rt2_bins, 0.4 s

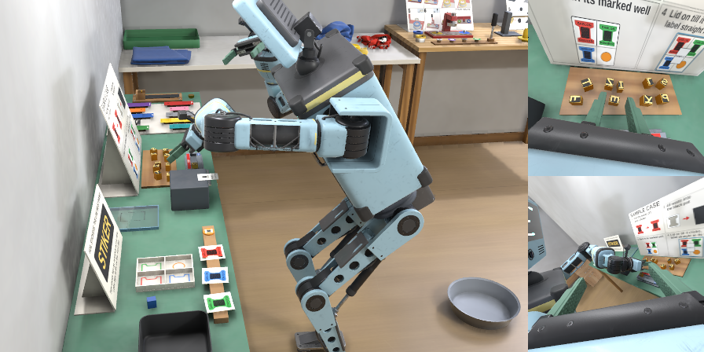R 301 -317 1121, 55 81 -22, 72 -59 -36, 110. L 544 -113 860, 72 -13 -68, -17 -98 0, 34. Base. Camera 529 1625 1672, -14 -88 -46, -99 15 2

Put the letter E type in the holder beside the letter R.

0 128 128 128 128 128 128 0 132 128 121 128 128 128 189 128 128 128
